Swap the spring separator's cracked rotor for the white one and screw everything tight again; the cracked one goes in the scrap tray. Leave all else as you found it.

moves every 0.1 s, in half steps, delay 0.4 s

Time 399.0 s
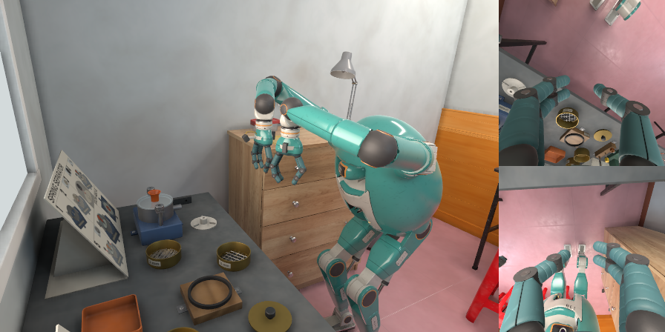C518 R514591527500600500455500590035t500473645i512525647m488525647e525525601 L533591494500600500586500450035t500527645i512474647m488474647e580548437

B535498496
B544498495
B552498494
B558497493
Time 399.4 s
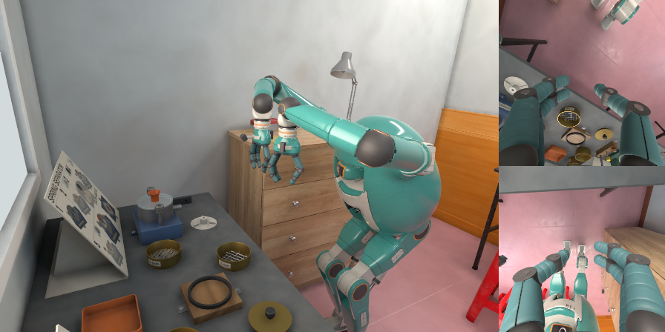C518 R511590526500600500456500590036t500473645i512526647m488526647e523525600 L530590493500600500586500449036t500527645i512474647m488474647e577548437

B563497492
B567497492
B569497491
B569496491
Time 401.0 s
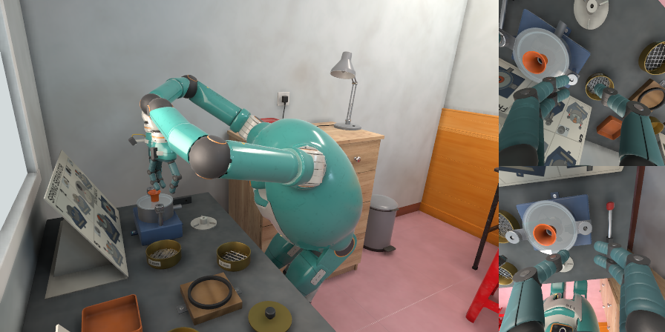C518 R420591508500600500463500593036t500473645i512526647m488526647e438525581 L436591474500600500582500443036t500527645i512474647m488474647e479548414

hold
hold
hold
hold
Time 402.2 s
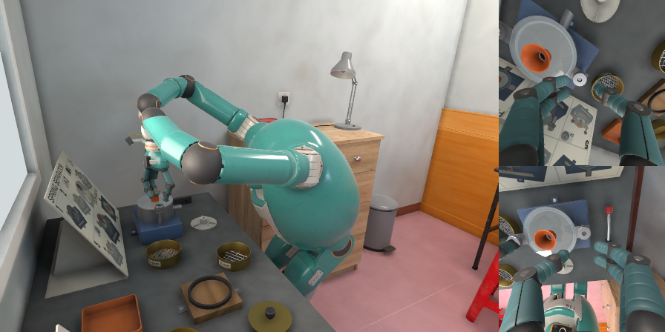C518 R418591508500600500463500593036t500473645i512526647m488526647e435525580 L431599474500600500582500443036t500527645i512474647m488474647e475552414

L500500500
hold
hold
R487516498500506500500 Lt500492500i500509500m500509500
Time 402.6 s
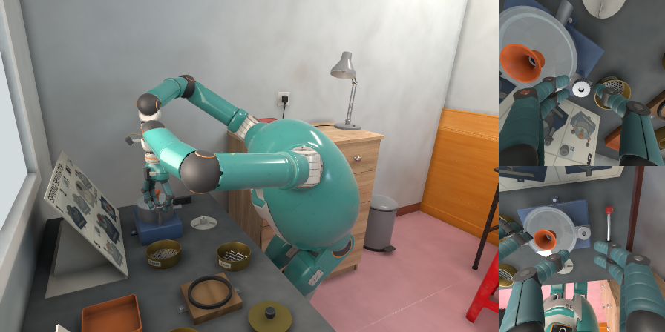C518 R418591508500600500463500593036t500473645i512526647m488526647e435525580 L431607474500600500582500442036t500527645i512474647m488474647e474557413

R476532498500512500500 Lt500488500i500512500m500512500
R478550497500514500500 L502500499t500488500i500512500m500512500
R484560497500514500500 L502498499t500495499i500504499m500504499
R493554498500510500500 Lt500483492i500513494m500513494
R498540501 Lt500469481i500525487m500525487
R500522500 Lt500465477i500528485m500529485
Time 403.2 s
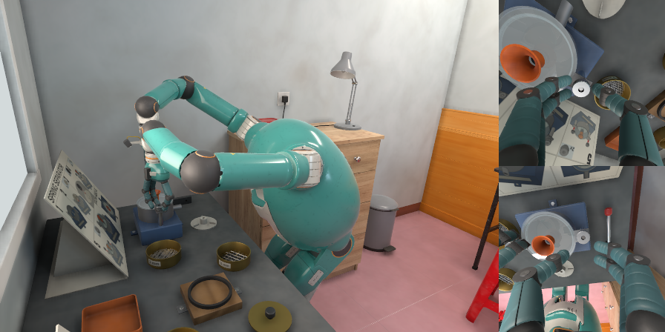C518 R416594508500600500467500594036t500473645i512526647m488526647e434527580 L431607474500600500582500442025t500522645i512480647m488480647e474557413

L501498502500492500500t500463475i500530484m500530484
L501496502500454500500m500530484
L501496504500412500500i500531483e501486502
L499496504500392500500
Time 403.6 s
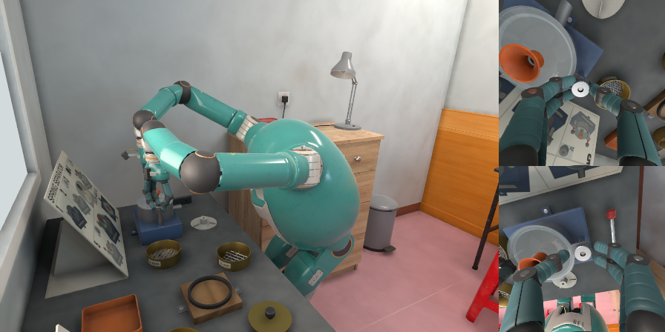C518 R413605507500600500474500597036t500473645i512526647m488526647e432531578 L431607474500600500582500442017t500517645i512483646m488483646e474557413

L499496504501388502500
L499496503501386502500e504482501
L499496503500386500500
L497496503500386500500
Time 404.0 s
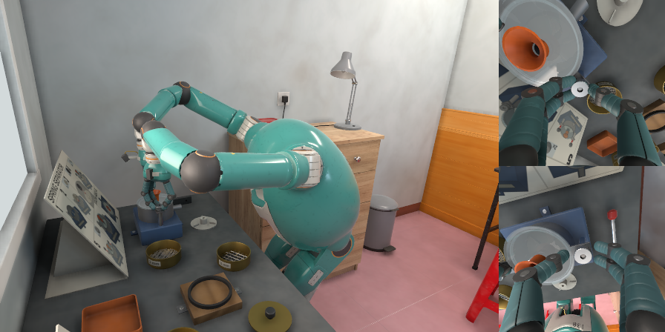C518 R413606507500600500474500596036t500473645i512526647m488526647e431532578 L431607474500600500596500472015t500516644i512483646m488484646e474556413

L496496501500388500500
L498496501500388500500e501486504
L498496501500386500500
L497496499500386500500e503482503
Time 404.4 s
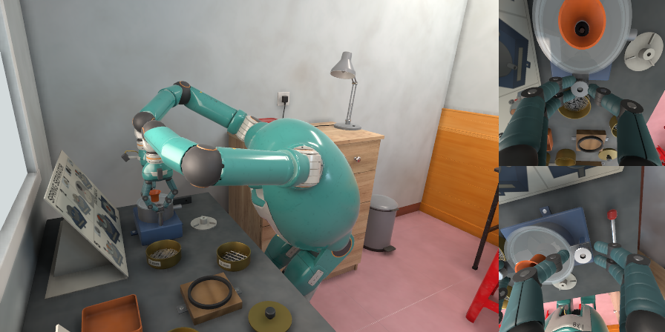C518 R413606507500600500474500596036t500473645i512526647m488526647e432531578 L431607475500600500586500552015t500516644i512483646m488484646e475553413

R500500500 L497496499500386500500
L497496499500386500500
L499496498500388500500e505482502
Re503496497 L499496498500388500500
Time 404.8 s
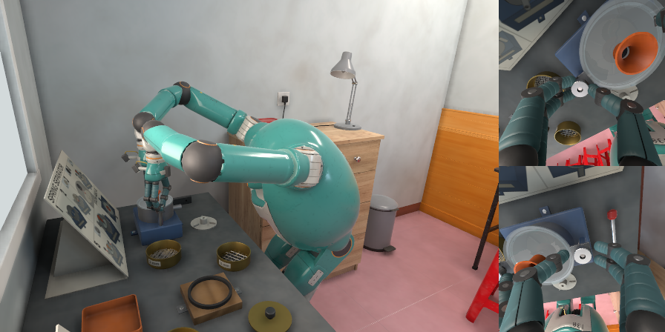C518 R413606507500600500474500596036t500473645i512526647m488526647e431532578 L431607475500600500520500598015t500516644i512483646m488484646e475550414

L499496498500388500500
L501496497500386500500
L501496497500386500500
L501496497500388500500
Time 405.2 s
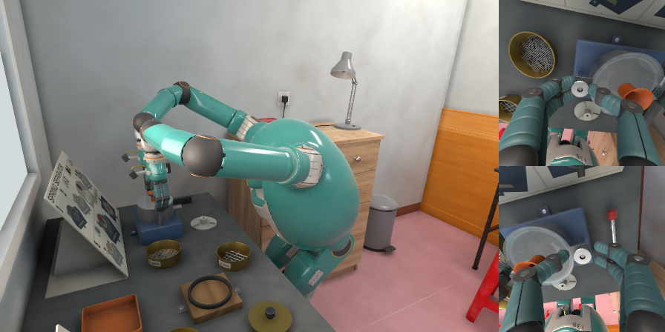C518 R413606507500600500474500596036t500473645i512526647m488526647e431532578 L430607475500600500441500580015t500516644i512483646m488484646e475547415

L503496497500388500500e508476504
L504496499498388501500
L504496499498386501500
L504496499500386500500
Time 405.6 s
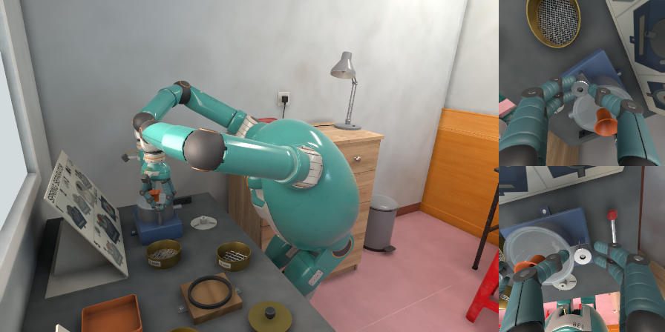C518 R413606507500600500474500596036t500473645i512526647m488526647e432531578 L430607475500600500401500510015t500516644i512483646m488484646e476544415

L504496501500388500500
L504496501500388500500e506478506
L504496501500396500500
L503496501500432500500
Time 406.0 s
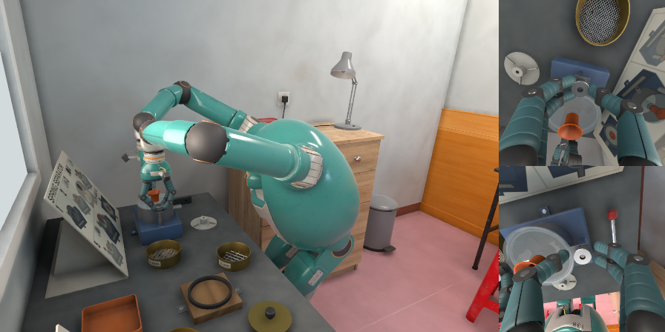C518 R413606507500600500474500596036t500473645i512526647m488526647e432531578 L430607474500600500426500433015t500516644i512483646m488484646e477540416

hold
hold
hold
Rt500508500i500492500m500492500 Lt500480490i500517493m500516493
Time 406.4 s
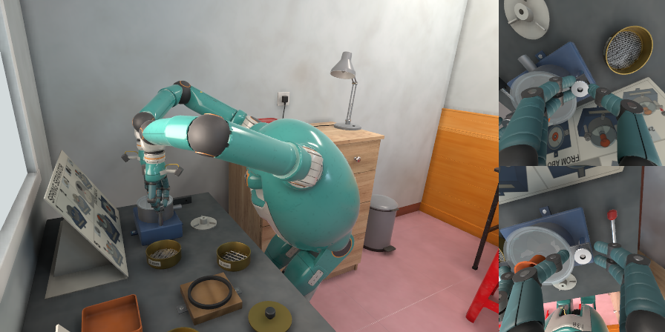C518 R413606507500600500474500596036t500473645i512526647m488526647e432531578 L431607474500600500497500400015t500516644i512483646m488484646e478536417

R503498501t500511500i500488500m500488500 Lt500499500i500501500m500501500
Rt500512500i500488500m500488500 Lt500501500i500499500m500499500
Rt500505499i500496499m500496499 Lt500502500i500497500m500497500
Rt500518492i500487494m500487494 L503498501t500502499i500497499m500497499
Rt500532481i500476487m500475487 L503500501500506500500i500497500m500497500
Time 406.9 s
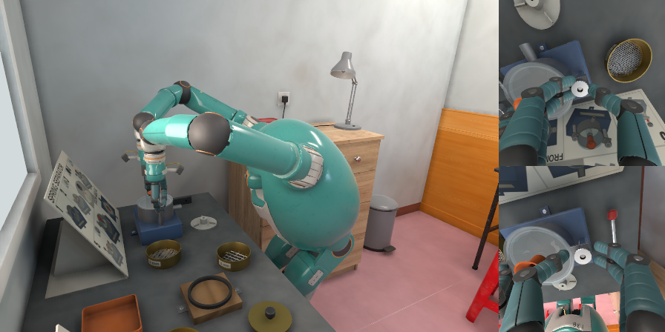C518 R413606507500600500474500596034t500474645i512525647m488525647e432531578 L431607474500600500508500400016t500517644i512483646m488484646e478536417

Rt500538475i500470484m500469484 L500500500500546500500t500501499
R500498500502492499500t500538474i500470484m500469483 L498500501500588500500
R503496501502454499500t500539474i500469484m500467483 L498500501500608500500i500499500e496514495
R503496501500412500500 L500502500500612500500
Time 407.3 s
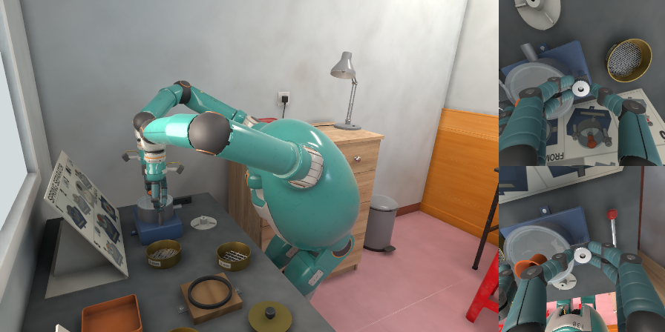C518 R414606507500600500474500596019t500481645i512517646m488517647e432531578 L431606474500600500508500400023t500521645i512480646m488481646e478536417

R503496503498390501500 L501500502500612500500t500501501i500499500m500499500
R501496504498386501500e493516511 L501500502500612500500t500502501i500499500m500498500
R501496504500386500500 L499500503500614500500i500499500
R501496504500386500500 L501500502500614500500t500502501i500499500
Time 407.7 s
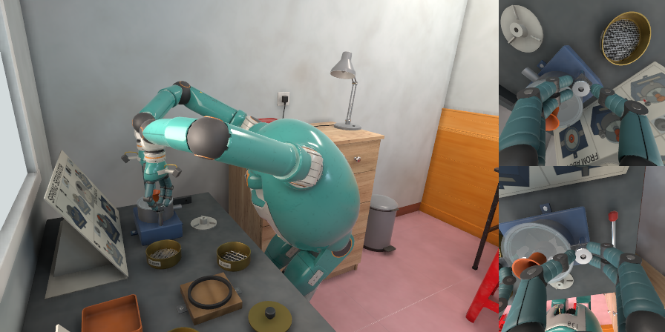C518 R414606507500600501461499592015t500484644i512515645m488517646e431531577 L431606474500600500456500410025t500522644i512479646m488479646e478538417

R499496504499386498500e493518509 L499500503500612500500i500499500m500499500e497512499
R499496504499386498500 L501500502500612500500
R497496503500386500500 L501500502500614500500
R497496503500386500500e495514504 L501500502500614500500
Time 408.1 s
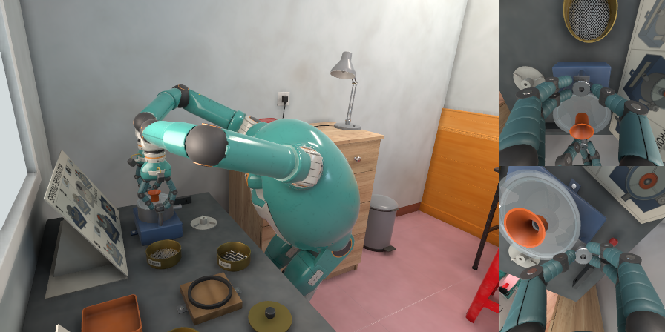C518 R414606507499600500406499535015t500484644i512515645m488517646e430535579 L431606474500600500404500472028t500523645i512478646m488478646e477542416

R497496503500386500500 L501500502500612500500
R496496501500386500500 L503500501500612500500e499512496
R494496502500386500500 L500500500500614500500
R494496500500386500500e497510503 L500500500500614500500
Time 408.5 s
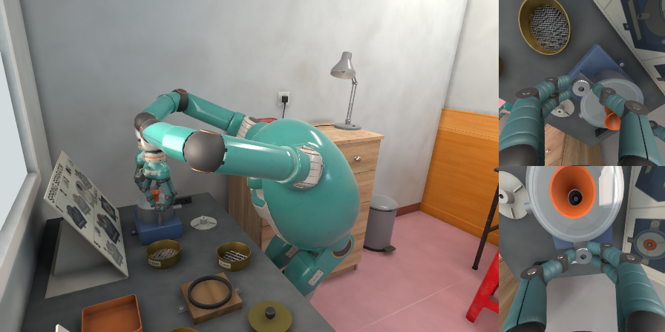C518 R414606508500600500411500454015t500484644i512515645m488517646e428540581 L431606475500600500415500552030t500524645i512477646m488477646e476546415

R496496499500386500500 L503502501502612499500
R495496498500386500500 L502500499500612500500
R495496498500386500500e496514499 L501500497500612500500e499508498
R495496498500386500500 L502500499500614500500
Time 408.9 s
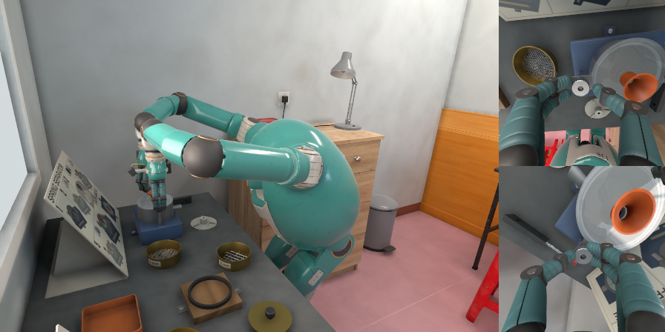C518 R414606508500600500474500403015t500484644i512515645m488517646e427543582 L431606475500600500481500598030t500524645i512477646m488477646e475549414

R496496495500386500500e497510497 L502500499500614500500
R496496495498386501500 L500502500500612500500
R498496494498386501500 L499500498500612500500
R498496494500386500500e497510499 L499500496500612500500e497508497
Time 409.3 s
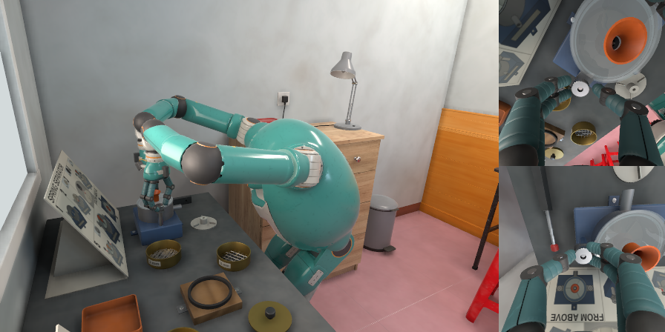C518 R414606508500600500554500416015t500484644i512515645m488517646e426546582 L431606475500600500560500580030t500524645i512477646m488477646e475552414

R500496494500386500500 L499500498500614500500
R501496496500386500500i500470485m500466482 L499500498500606500500
R502496495498386501500e498508501 L500500500499566498500
R502496495498394501500 L500500500500524500500
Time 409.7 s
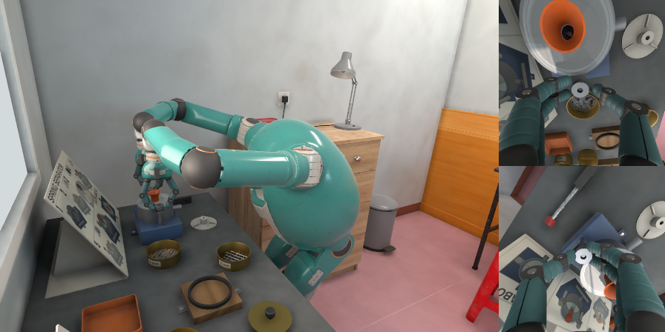C518 R413606508500600500599500483015t500484644i512515645m488517646e425550582 L431606475500600500600500510030t500524645i512477646m488477646e474555413

R503496497498432501500 L502500499500504500500
hold
R501496497
hold
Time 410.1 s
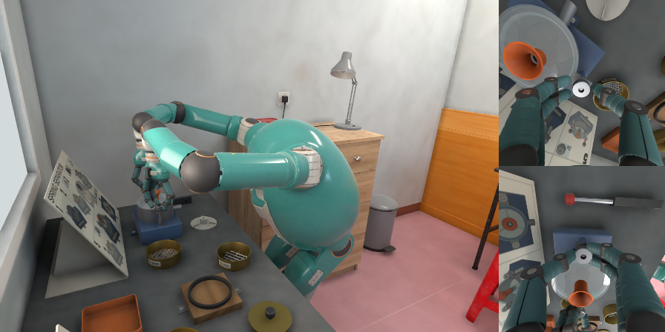C518 R413606508501600501579499562015t500484644i512515646m488517646e424552581 L431606474500600500583500444030t500524645i512477646m488477646e474556413

Rt500530482i500477489m500473487 Lt500496500i500504500m500503500
Rt500511496i500492497m500490497 Lt500495500m500504500
Rt500499500i500501500m500501500 Lt500495500i500504500
R502496499t500498500i500502500m500502500 Lt500496500i500504500m500504500
Rt500497500i500502500m500503500 L499500498500494500500t500499500i500500501m500499500
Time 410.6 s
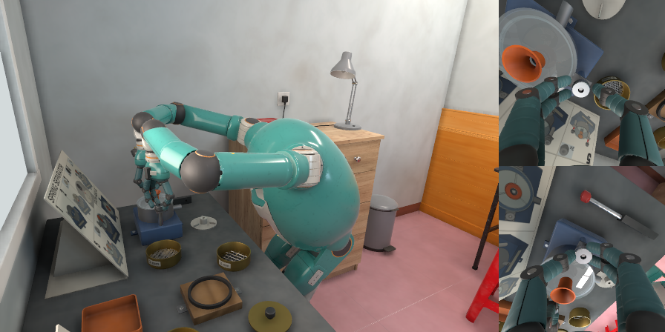C518 R413606508500600500557499582015t500484644i512515646m488517646e424553581 L431606474500600500582500442030t500524645i512477646m488477646e474556413

R502498499500500500500t500497500i500503500m500503500 L500500500500454500500t500491496i500506498m500506498
R500500500500508500500m500503500 L500500500500412500500t500481491i500513495m500514495
R500500500500546500500 L501500502500392500500t500476488i500518492m500518493e502486499
R498500501500588500500e503488503 L501498502500388500500
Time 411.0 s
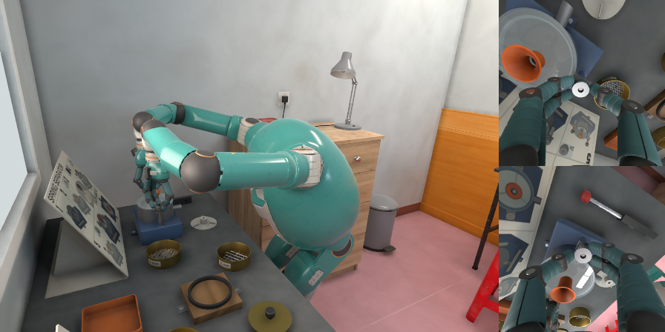C518 R413606508500600500557500582021t500481645i512518646m488519647e424553581 L431606474500600500582500443021t500520646i512481646m488481646e474556413

R499500503500608500500t500499500i500502500m500501500 L499498503500386500500t500476489i500519493m500518493
R499500503500612500500i500502500e504484499 L499498503500386500500t500475488i500519492m500519492
R499500503500612500500t500498500i500502500m500501500 L498498501500388500500
R501500502500612500500i500502500 L498498501500388500500e503480503
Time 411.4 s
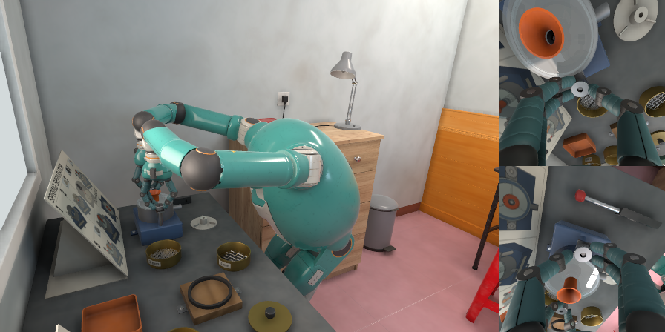C518 R413605507500600500574500567026t500478645i512520646m488522647e424552581 L431607474500600500600500502017t500517644i512483646m488482645e474555413

R501500502502614499500t500498501 L498498501500386500500
R501500502500614500500e504486499 L498498501498386501500
R502502499500612500500 L499498498500386500500
R503500501500612500500e504486501 L499498498500388500500
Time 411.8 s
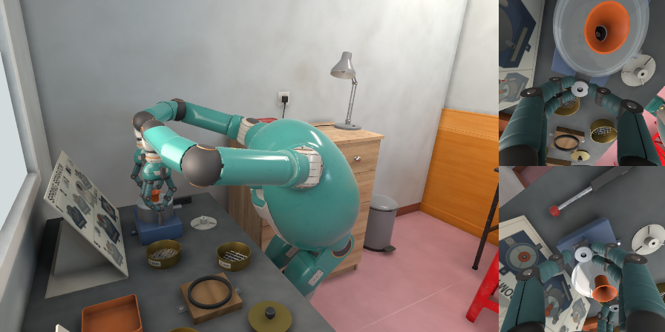C518 R413605508500600500600500492029t500477645i512522646m488523647e425549582 L431606475500600500566500575016t500517644i512483646m488483645e474553413

R502498499500612500500 L499498498500388500500t500477489i500518493m500518493
R502500499500614500500e506482500 L499498498500386500500e503480503
R502500499500614500500 L499498498500386500500
R503498501500612500500 L501498497500388500500
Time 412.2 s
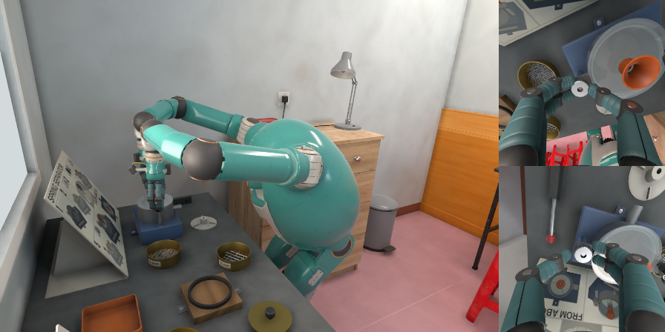C518 R413606508500600500561500421031t500475646i512523646m488523647e426547582 L431606475500600500488500599016t500517644i512483646m488483645e475550414

R503500501500612500500e506482500 L501498497500388500500
R500500500500614500500 L501498497500386500500
R501500497500614500500 L501498497500386500500e506478504
R502500499500612500500 L504498499500388500500t500478489i500517493m500517493
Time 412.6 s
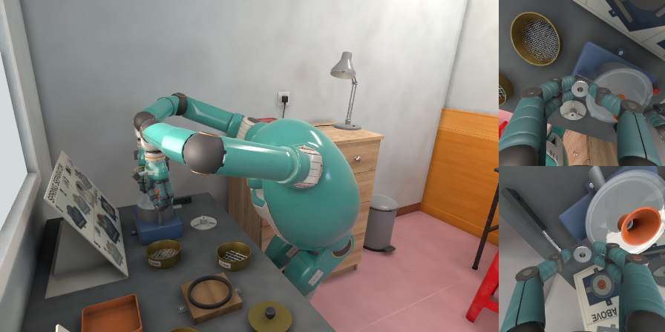C518 R414605508500600500482500402031t500475646i512523646m488523647e427543582 L430606475500600500419500558017t500517644i512483646m488483645e476546415

R502500499500612500500e507482495 L504498499500388500500m500517494
R500500500500614500500 L504498499499386498500
R501498497500614500500e508480493 L504498499499386498500
R501498497500612500500 L504498501500388500500
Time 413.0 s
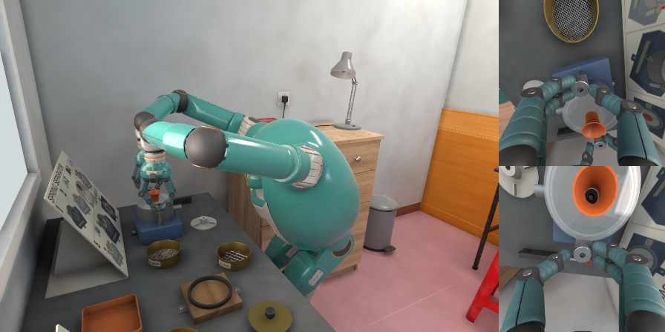C518 R414606508500600500415500447031t500475646i512523646m488523647e428540581 L430606474500600500402500479017t500517644i512483646m488483645e477543415

R499500498500612500500 L504498501500388500500e506478506
R500500500500612500500 L503498501500394500500
R500500500501612502500e510478492 L503498501500432500500
R500500500500606500500 Lt500479490i500516494
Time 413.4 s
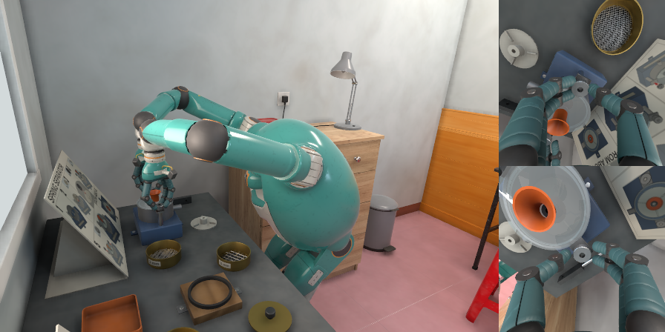C518 R414605508500600500404500528031t500475646i512523646m488523647e429536580 L430606474500600500450500414017t500517644i512483646m488483646e477540416

R500500500500568500500
hold
R500500500
R500498500500500500500
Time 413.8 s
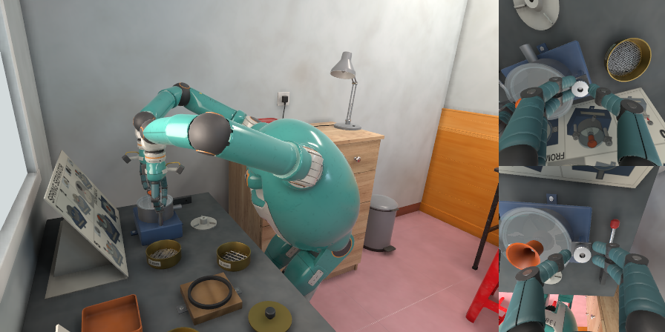C518 R414606507500600500455500589031t500475646i512523646m488523647e431533579 L431606474500600500508500400017t500517644i512483646m488483646e478536417

Rt500505500i500496500m500496500 Lt500485494i500512496m500512496
R500500500m500495500 Lt500495498i500504499m500504499
Rt500506500i500496500m500495500 Lt500501500i500499500m500499500
Rt500504500i500496500m500496500 Lt500502500i500498500m500498500
R500500500500492500500t500504498i500498499m500498499 L500500500500508500500t500503500i500497500m500497500
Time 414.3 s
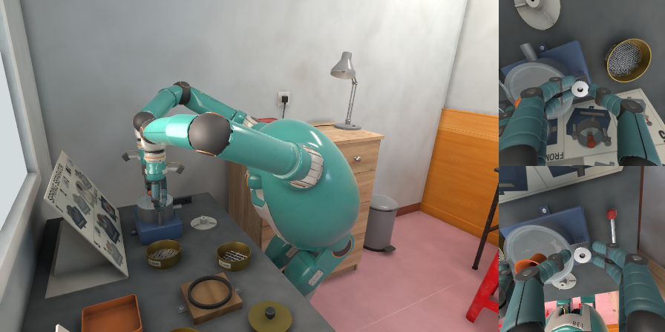C518 R414605507500600500474500596031t500475646i512523646m488523647e432531578 L431606474500600500508500400017t500517644i512483646m488483646e479536417

R501500502500454500500t500513494i500492497m500491496e498502501 L500500500500546500500i500497500m500497500
R501500502500412500500t500520491i500486495m500485494 L498500501500586500500t500502500
R501500502500392500500t500521490i500486495m500485494 L498500501500608500500t500502500i500498500
R501498502500388500500t500525488i500483493m500482493e492518507 L498502501500612500500t500502500i500498500m500498500e495516498
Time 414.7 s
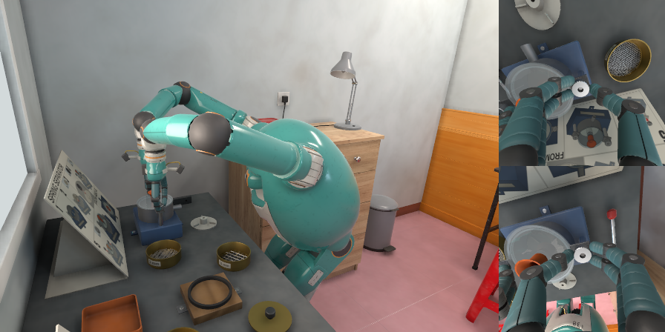C518 R414605507500600500473500596021t500480646i512519646m488519647e432531578 L431606474500600500507500400022t500520645i512481646m488480646e479536417

R501498502500388500500t500522490i500486495m500484494 L498500501500612500500t500502500i500498500
R499498503500386500500t500524488i500484493m500483493 L501500502500612500500t500502500
R499498503500386500500t500523489i500484494e494516508 L501500502500614500500
R499498503500388500500 L499500503500614500500
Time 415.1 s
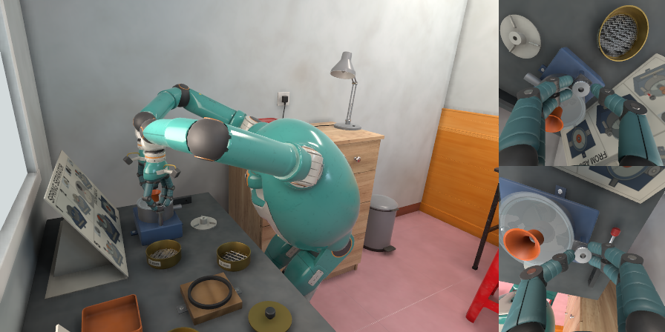C518 R414606507500600500421500562017t500482645i512516645m488517645e430534579 L431606474500600500447500415027t500522645i512478646m488478646e478539416

R499498503500388500500t500522489i500485494 L499500503500612500500e496512499
R497498503500386500500 L501500502500612500500
R496498501500386500500e495514504 L501500502500614500500
R496498501500388500500t500521490m500484494 L501502502500614500500
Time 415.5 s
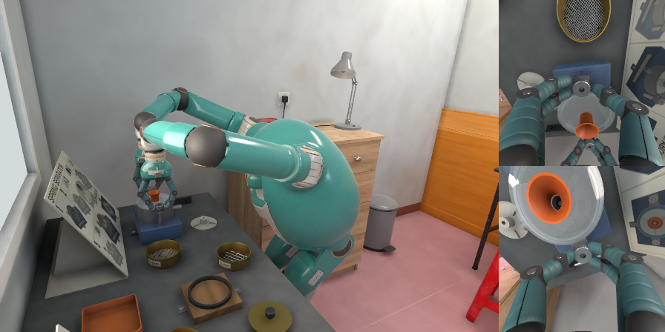C518 R414606508500600500401500483017t500483644i512516645m488517645e429538580 L431606474500600500402500482030t500524645i512477646m488477646e477542415

R496498501500388500500e497510503 L501500502500612500500
R496498501500386500500 L501502502500612500500
R497498499500386500500 L500500500500614500500
R497498499500388500500e496512499 L502500499500614500500e499510498
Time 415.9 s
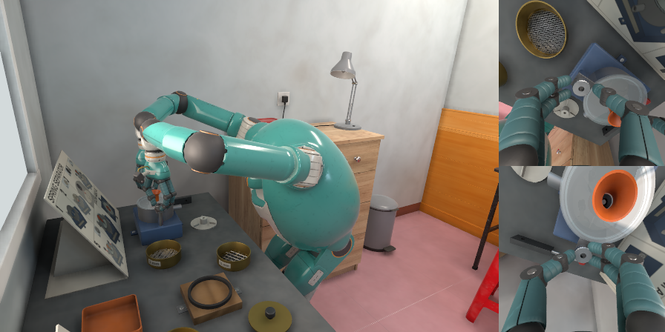C518 R414606508500600500446500416017t500483644i512517645m488517646e427542581 L431606475500600500421500561030t500524645i512477646m488477646e476546415

R497498499500388500500t500519491i500487495m500485494 L502500499500612500500
R497498499500386500500t500520491i500486495 L502500499500612500500
R497498499500386500500t500519492i500487495e497510497 L502500499500612500500
R499498498500388500500t500514494i500490496m500489496 L500500500500612500500
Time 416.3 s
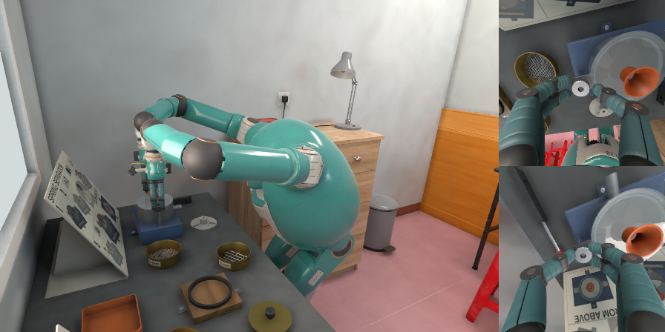C518 R414606508500600500526500403017t500483644i512517645m488517646e426545582 L431606475500600500492500600030t500524645i512477646m488477646e475549414

R499498498500388500500t500516493i500488495m500487495 L502500499500614500500e499508498
R499498496500386500500t500515494i500489496m500488496 L500500500500614500500
R499498498500386500500t500514494i500490496m500489496e497510497 L499500498500612500500
R501498497500388500500 L499500498499612498500
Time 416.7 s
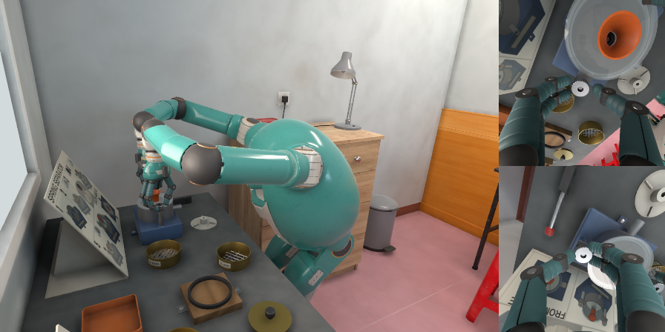C518 R413605508500600500589500454017t500483644i512517645m488517646e426548582 L431606475500600500568500574030t500524645i512477646m488477646e475552414

R501498497500388500500 L501500497499614498500
R501498497500394500500e498508501 L500502500500606500500
R500498500500432500500 L500500500500566500500
R500498500 L500500500500524500500
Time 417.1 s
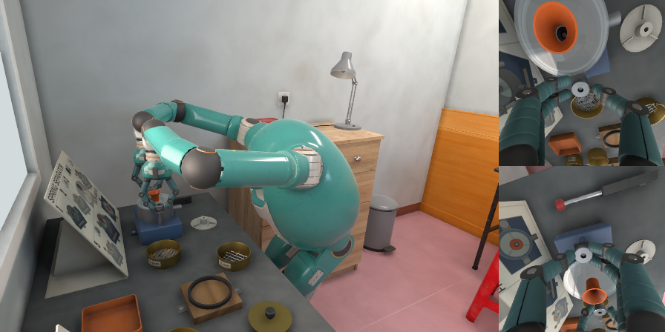C518 R413605508501600500594499535017t500483645i512517645m488517646e425551582 L431606474500600500600500500030t500524645i512477646m488477646e474554413

R500498500500496500500t500517493i500487496m500486495
Rt500514494i500489496m500488495
Rt500511496i500492497m500491497 Lt500497500i500503500m500504500
Rt500504499i500497499m500497499 Lt500496500i500504500
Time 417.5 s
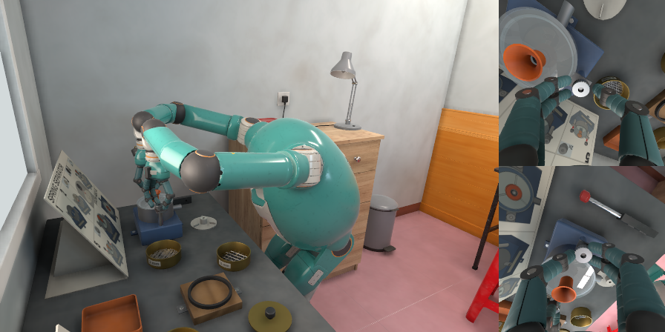C518 R413605508500600501557499582017t500483645i512517645m488517646e424552581 L431606474500600500582500443030t500524645i512477646m488477646e474556413

Rt500499500i500501500m500501500 Li500504500m500504500
Rt500498500i500502500m500502500 Lt500496500i500504500m500504500
R500500500500508500500t500497500i500503500m500503500 L499500498500494500500t500499500i500501500m500501500
R501500502500546500500t500497500i500503500m500503500 L500500500500454500500t500489496i500508497m500509497
R499500503500588500500e503490501 L501500502500412500500t500478490i500517493m500518493
